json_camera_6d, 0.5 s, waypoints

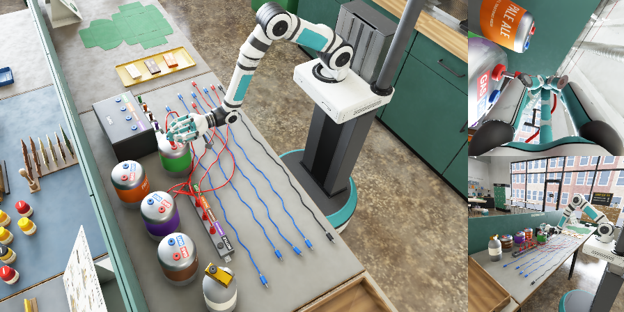R -244 -81 1405, -88 37 -29, -23 -88 -42, 10, tips 0 -12 147, 4 -2 143, 9 8 146, -9 11 147, -16 -5 147. Base. Camera 1285, 0 -63 -78
{"arm": {"position": [-0.244, -0.081, 1.405], "rotation": [0.414, 0.306, -0.857, -0.227, -0.877, -0.423], "gripper": 0.010, "thumb": [0.000, -0.012, 0.147], "index": [0.004, -0.002, 0.143], "middle": [0.009, 0.008, 0.146], "ring": [-0.009, 0.011, 0.147], "little": [-0.016, -0.005, 0.147]}, "base": [0.000, 0.000, 0.000]}

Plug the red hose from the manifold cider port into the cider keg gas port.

{"arm": {"position": [-0.237, -0.077, 1.415], "rotation": [0.413, 0.307, -0.857, -0.228, -0.877, -0.424], "gripper": 0.000, "thumb": [0.000, -0.007, 0.145], "index": [0.005, -0.002, 0.144], "middle": [0.004, 0.005, 0.144], "ring": [-0.003, 0.005, 0.143], "little": [-0.009, -0.003, 0.144]}, "base": [0.000, 0.000, 0.000]}
